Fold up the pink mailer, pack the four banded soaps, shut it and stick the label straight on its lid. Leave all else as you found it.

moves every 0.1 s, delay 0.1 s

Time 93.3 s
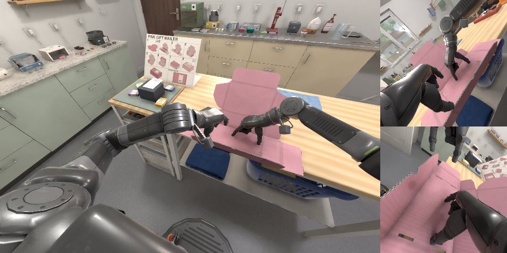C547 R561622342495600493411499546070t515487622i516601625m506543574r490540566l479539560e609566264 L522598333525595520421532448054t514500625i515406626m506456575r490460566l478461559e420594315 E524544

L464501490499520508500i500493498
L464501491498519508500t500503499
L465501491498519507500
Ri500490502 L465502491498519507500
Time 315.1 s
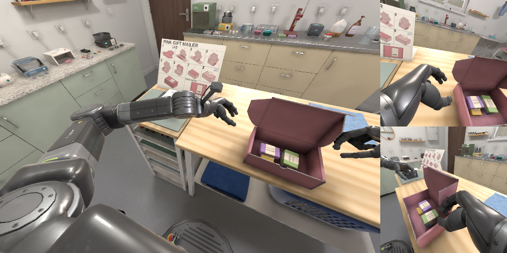C547 R615590303438579500483487598013t515533624i523561626m506561625r490540565l479539558e633566205 L539589342576562480475500403042t515482624i524425626m506425625r491460566l478461560e420575325 E524544

R485499491504484485500l500500501 L505503557498499491500
R485500490505484485500 L515504553
R484499490505484485500 L530505528
R484499490505485485500 L539507500
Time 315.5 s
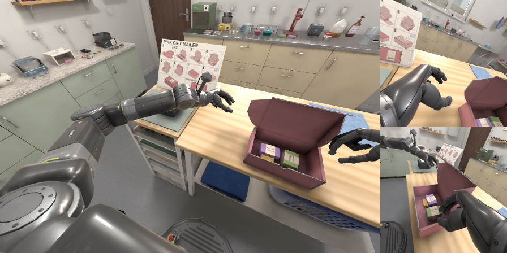C547 R610591299456589494461487591013t515533625i523561626m506561625r490540566l479539559e633565206 L542590362582553479476500403042t515482624i524424626m506425625r491460566l478461560e420575324 E524544

R481500493503489485500 L532504486
R479503497502495484500
R478505506500505486500e501493503 L502499497
R478506513499514488500
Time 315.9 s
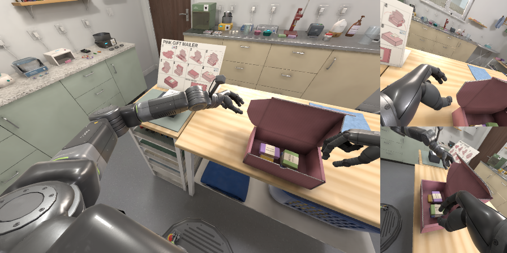C547 R604592298475597493448493585013t515533625i523561626m506561625r490540566l479539559e633564207 L551592360582553480476500403042t515482624i524424626m506425625r491460566l478461560e430578327 E524544

R480506517498519490500
R480507517498520490500r500500501
R481507516498520490500
R480507517498520490500l500501501
